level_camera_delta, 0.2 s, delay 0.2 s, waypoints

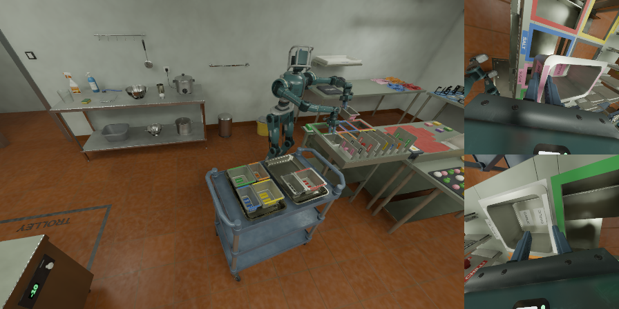R 967 934 1462, 7 93 -36, -20 37 91, 42. L 1153 803 1717, 7 93 -37, 19 -37 -91, 13. Base. Camera 1882, 2 64 76, 100 -3 0

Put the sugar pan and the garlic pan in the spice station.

R496458512499499500500 L500499500500500499487 B500500500
